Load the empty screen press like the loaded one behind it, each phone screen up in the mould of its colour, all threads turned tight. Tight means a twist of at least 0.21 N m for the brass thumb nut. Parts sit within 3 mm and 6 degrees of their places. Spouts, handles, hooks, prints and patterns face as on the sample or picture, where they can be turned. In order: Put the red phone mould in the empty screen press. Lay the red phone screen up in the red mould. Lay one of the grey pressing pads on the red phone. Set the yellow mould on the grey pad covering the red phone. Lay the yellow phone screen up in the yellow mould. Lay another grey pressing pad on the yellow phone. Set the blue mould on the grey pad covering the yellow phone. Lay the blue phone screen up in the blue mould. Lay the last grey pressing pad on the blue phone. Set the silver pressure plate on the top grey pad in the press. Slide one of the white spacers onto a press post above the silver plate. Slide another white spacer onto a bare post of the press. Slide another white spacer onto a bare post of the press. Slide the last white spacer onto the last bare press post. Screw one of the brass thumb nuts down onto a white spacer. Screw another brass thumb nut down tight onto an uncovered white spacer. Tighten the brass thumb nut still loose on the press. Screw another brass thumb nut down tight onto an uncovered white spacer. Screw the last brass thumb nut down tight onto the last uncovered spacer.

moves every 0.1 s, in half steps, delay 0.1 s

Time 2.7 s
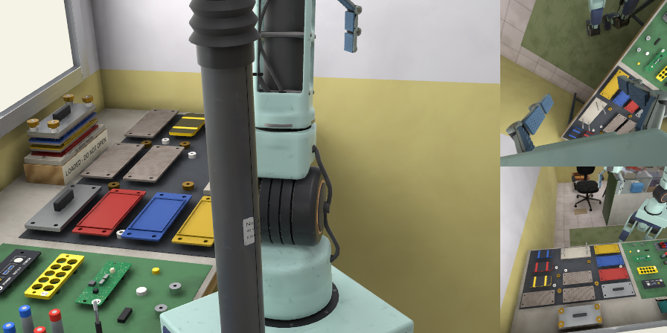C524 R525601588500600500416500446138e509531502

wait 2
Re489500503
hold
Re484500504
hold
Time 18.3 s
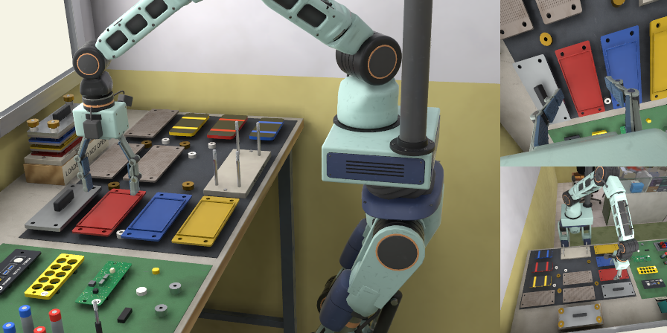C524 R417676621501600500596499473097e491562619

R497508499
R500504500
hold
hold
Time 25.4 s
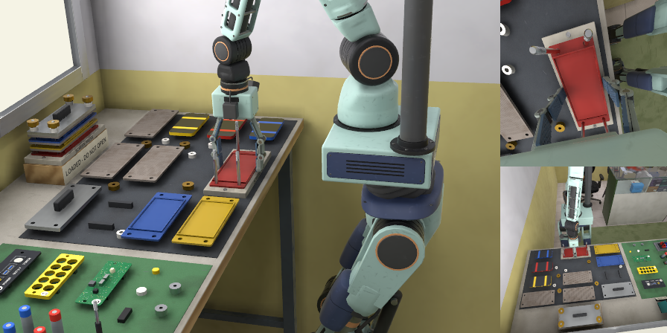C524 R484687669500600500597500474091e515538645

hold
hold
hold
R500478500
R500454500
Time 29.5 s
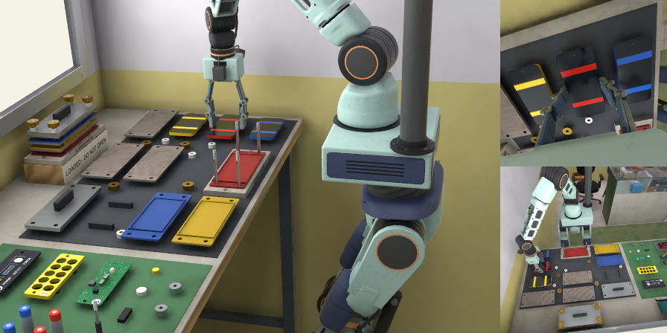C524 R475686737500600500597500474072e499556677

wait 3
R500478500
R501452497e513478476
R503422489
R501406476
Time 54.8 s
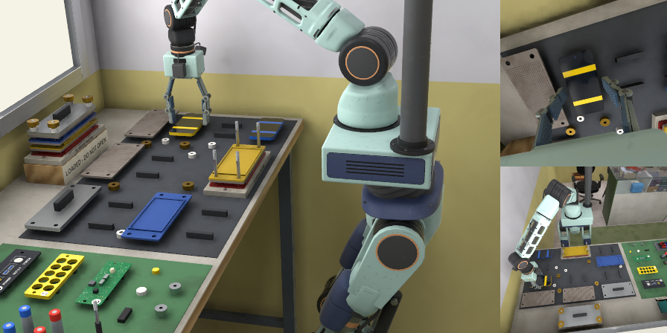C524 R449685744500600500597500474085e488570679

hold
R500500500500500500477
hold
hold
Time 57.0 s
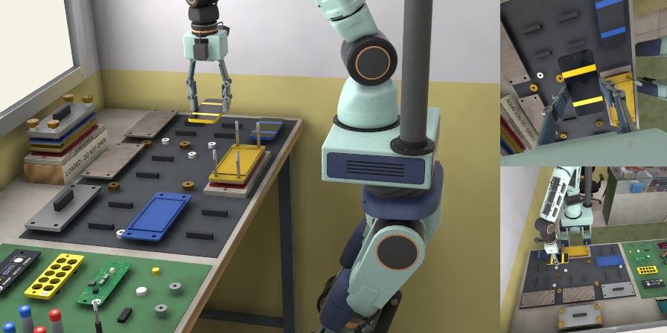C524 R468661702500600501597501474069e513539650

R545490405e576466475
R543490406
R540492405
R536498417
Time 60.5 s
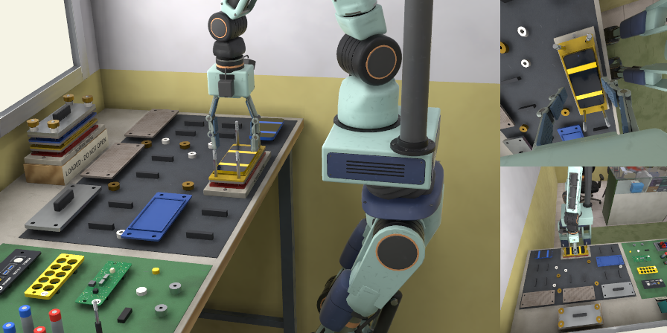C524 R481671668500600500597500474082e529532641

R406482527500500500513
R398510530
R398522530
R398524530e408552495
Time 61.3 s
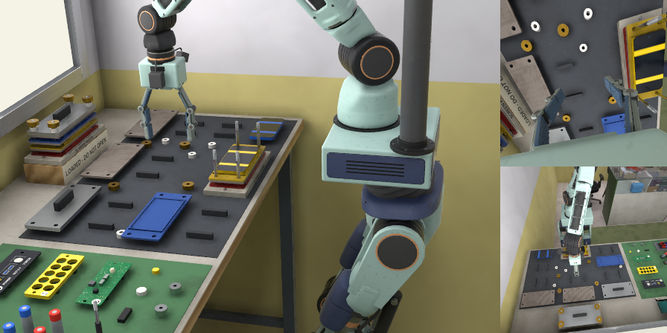C524 R440671680501600500597499474095e499549640

R399526531e435570521
R403524529e440574521
R412522526
R432518519
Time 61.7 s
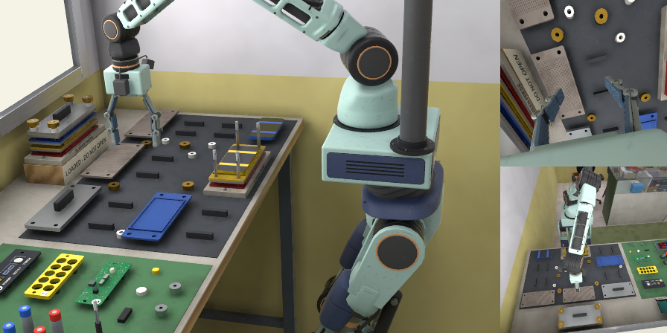C524 R419676686501600500597499474095e484565645

R453514515
R470508509
R482504504
R492502502
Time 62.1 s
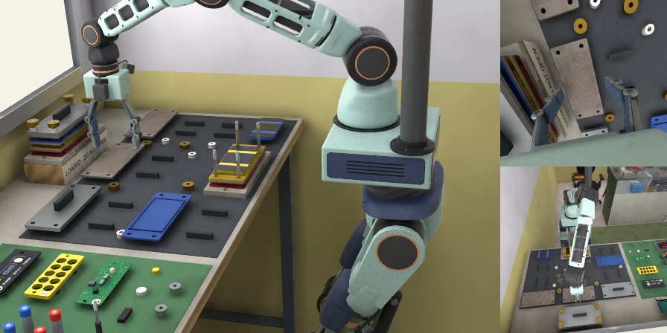C524 R407679689501600500597499474095e478575650

R495500503
hold
hold
hold
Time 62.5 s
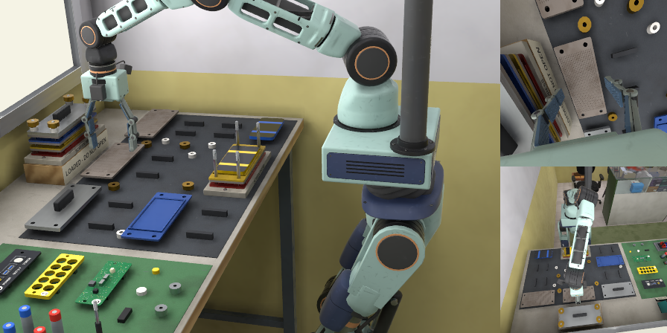C524 R406679690500600500597500474095e477576651

R500516500
R500530500
R500534500
R500526500
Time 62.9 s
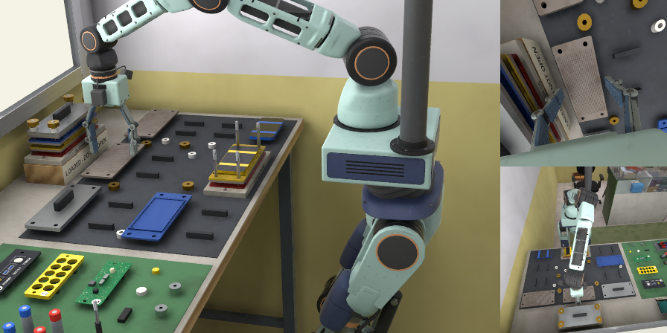C524 R406683690500600500597500474095e476578651

R500518500
R500510500
hold
hold
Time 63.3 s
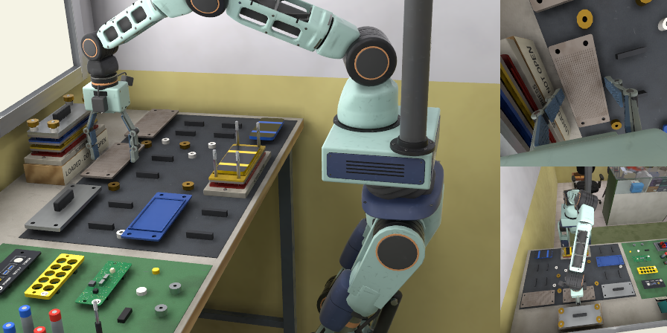C524 R406687690500600500597500474095e476580651

R500500500500500500482
hold
hold
hold
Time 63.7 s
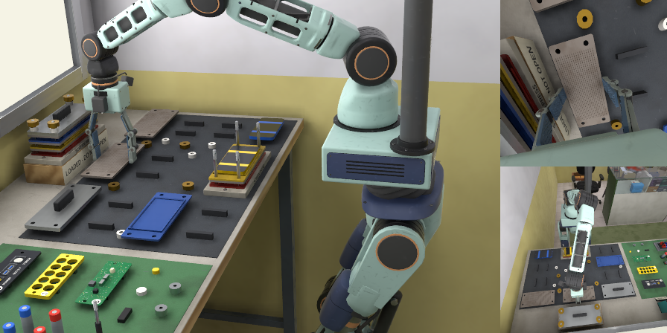C524 R406687690500600500597500474084e476580651

hold
hold
R502480499500500500490
R506454499
R519428493e525452483
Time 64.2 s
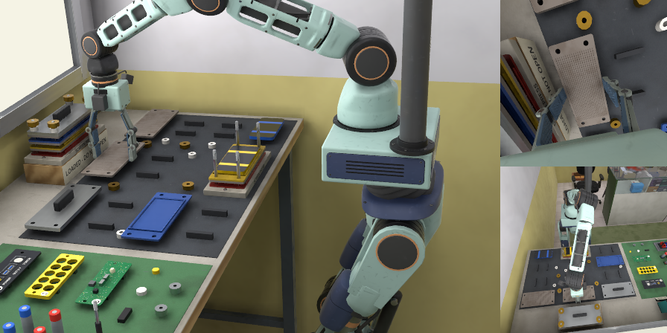C524 R406684690500600500597500474083e476579651

R538416489e536436475
R561424484e549424472
R579442480
R592462474
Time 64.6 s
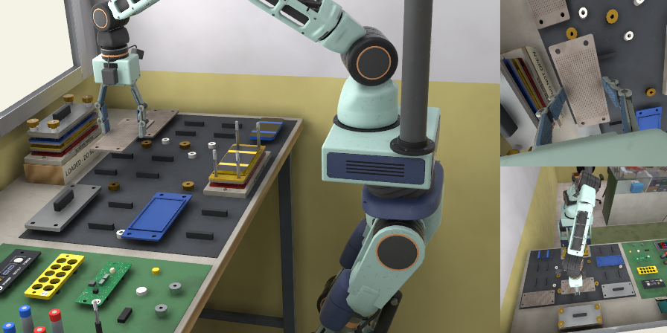C524 R416668687499600500597501474083e484565646

R600476472
R604484471
R603486472e570444480
R603486472e572450484
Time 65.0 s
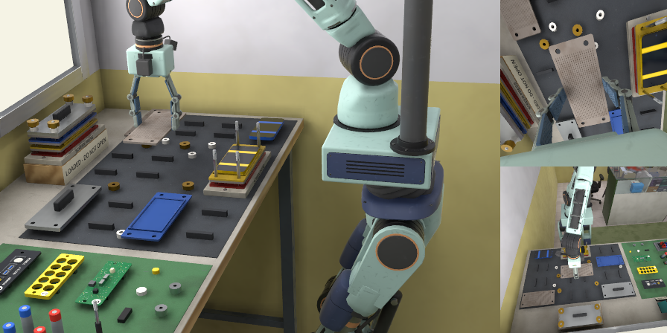C524 R438663681499600500597501474083e500548641

R600486472e577452492
R603486472e584454500
R603488472e588458505
R603490472e594462512
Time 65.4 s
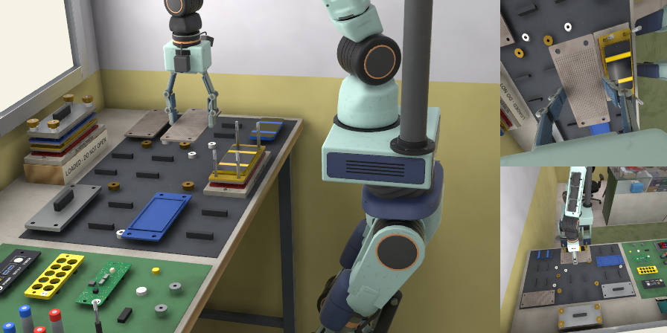C524 R461660675499600500597501474083e518537639

R598492473
R584504476
R564516482
R536520490
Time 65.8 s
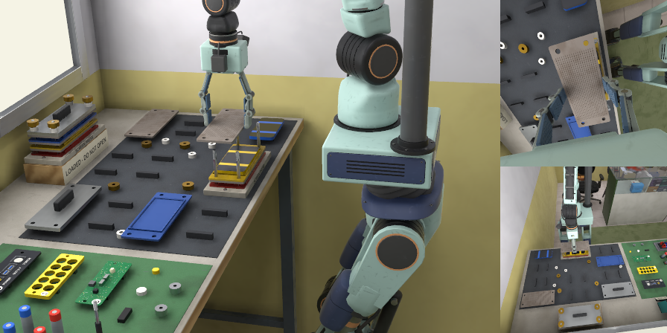C524 R481660670499600500597501474083e539530644

R516518495
R504510500
hold
hold
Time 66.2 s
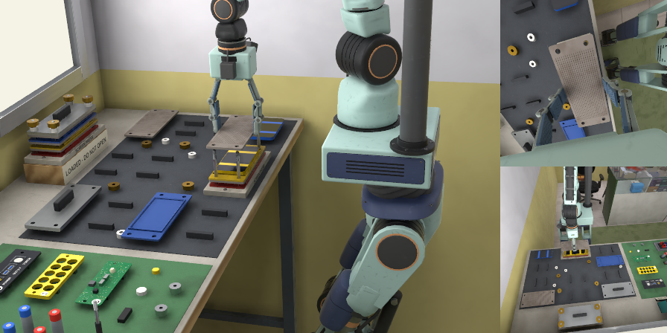C524 R484663669500600500597500474083e540529644

hold
R500506500
R500512500
R500514500
R499516503
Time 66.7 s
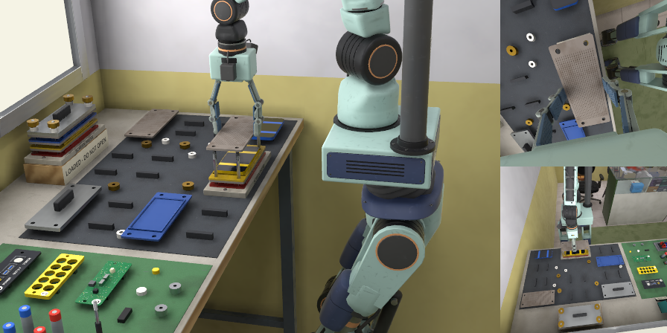C524 R484664669500600500597500474083e538530644

R498532501
R500546500
R500550500
R500542500
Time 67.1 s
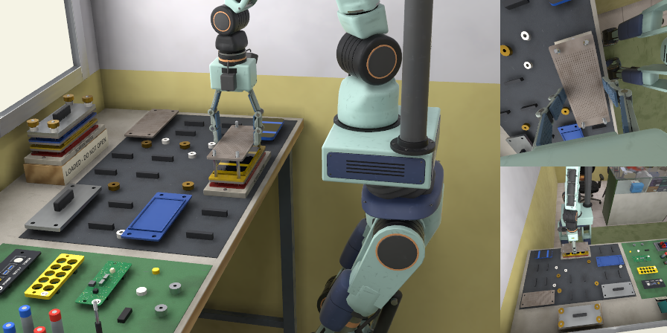C524 R484671669500600500597500474083e530532642

R503532501
R500520500
R500510500
R500504500
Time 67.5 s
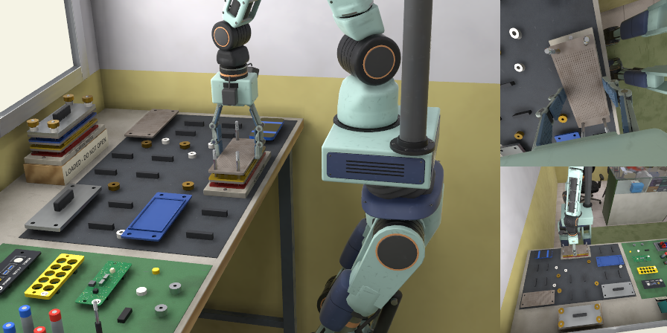C524 R484679669500600500597500474083e523535641

R500502500
hold
hold
hold
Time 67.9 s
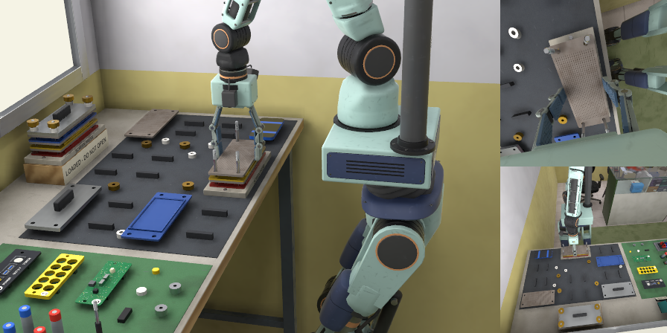C524 R484679669500600501597500474083e522535641

R500500500498500501514
hold
hold
hold
hold
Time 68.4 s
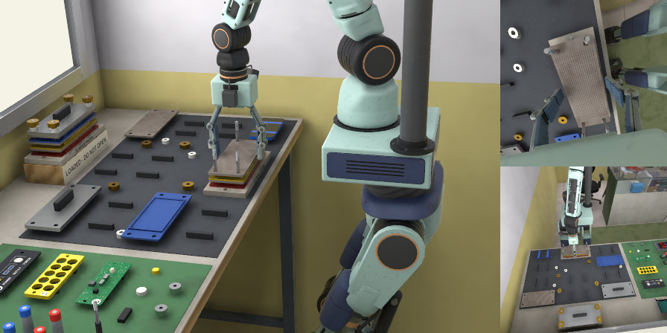C524 R484679669500600500597500474097e522535642

hold
R499480498
R497456495e543484490
R487434482e563480492
R474424465
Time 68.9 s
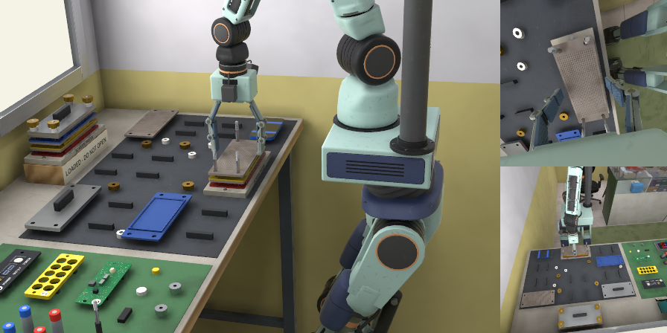C524 R484675669500600500597500474097e527533641

R458438446
R444462429
R438486418
R437502417
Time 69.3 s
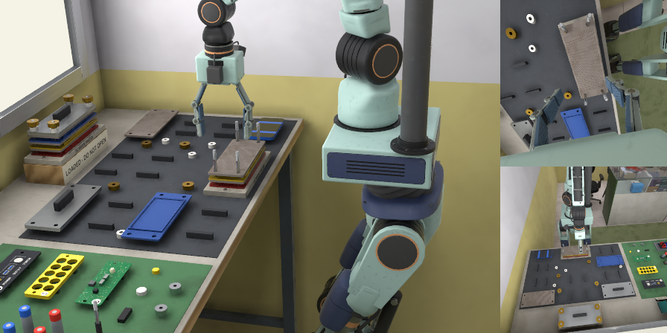C524 R475662657500600500597500474097e536530639

R437508417
R434510416
R434510416e458526446
R437510417
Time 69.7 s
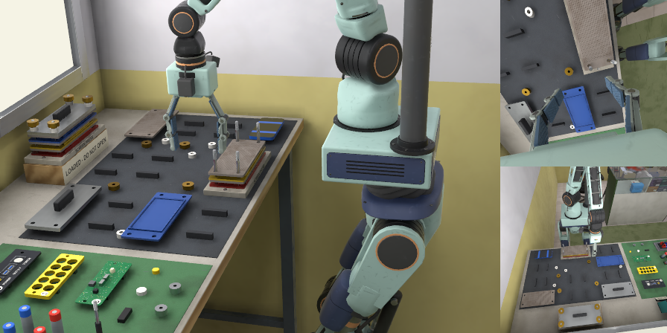C524 R461663639500600501597500474097e527535630

R438514418
R440524422
R449540435
R460554450
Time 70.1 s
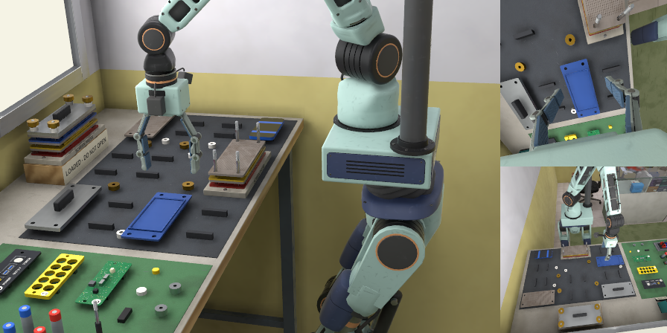C524 R448666621501600501597500474097e517542618

R475550471
R489542486e480522482
R498526497
R500514500
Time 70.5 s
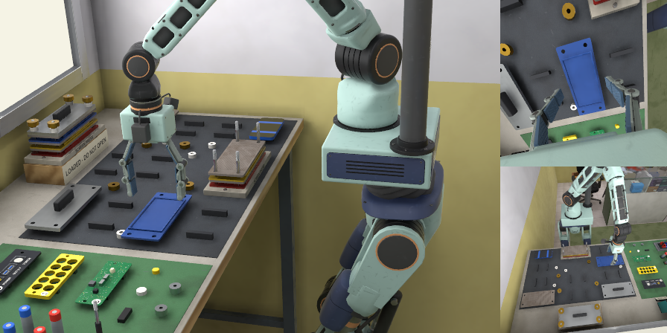C524 R442677613501600500597500474097e509550612

R501508502
R500506500
hold
hold
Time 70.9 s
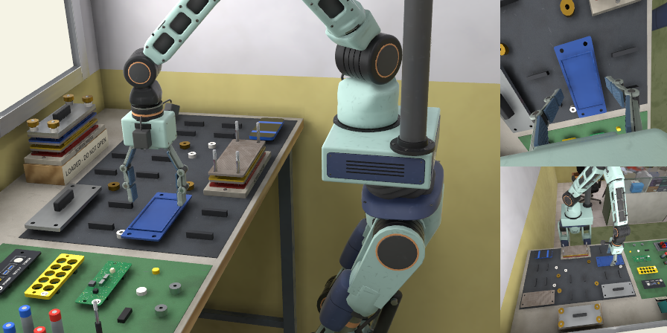C524 R442679613500600500597500474097e508551612

R501500502
hold
hold
hold
R500516500
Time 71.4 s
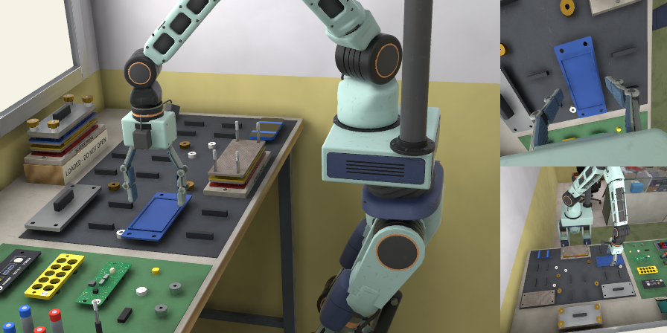C524 R442679613500600500597500474097e508551612

R501530502
R501534502
R499526503
R500516500
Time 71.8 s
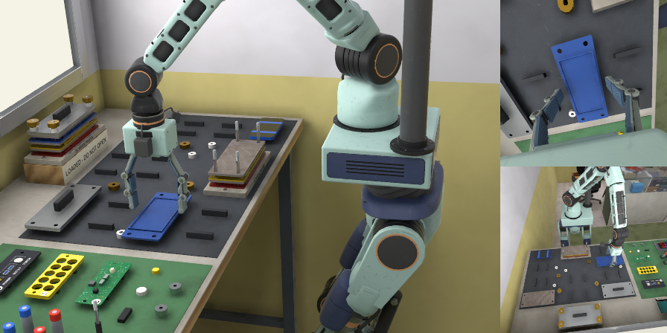C524 R442684613500600500597500474097e505553611

R499508498
R500504500
hold
hold
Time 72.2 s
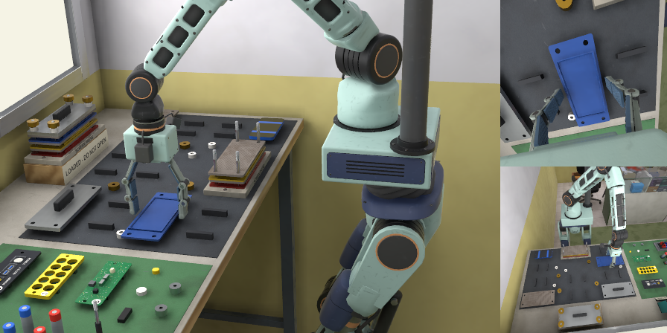C524 R442687613500600500597500474097e504554611

R500500500500500500479
hold
hold
hold
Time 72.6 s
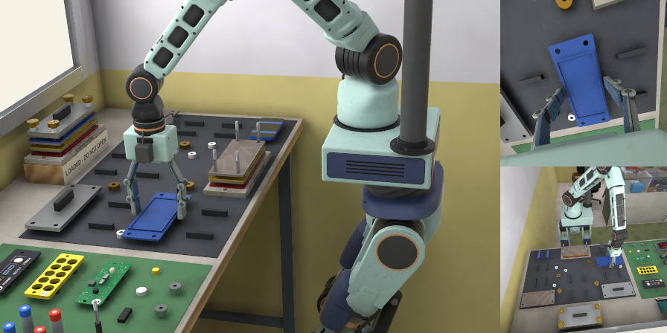C524 R442687613500600500597500474085e504554611

hold
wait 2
R500500500500500500490
hold
hold
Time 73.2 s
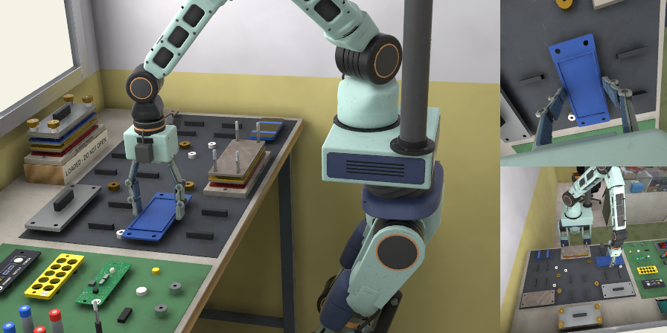C524 R442687613500600500597500474083e504554611

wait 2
R500476500
R500448500
R502418503e541464510
R508400509e553456517
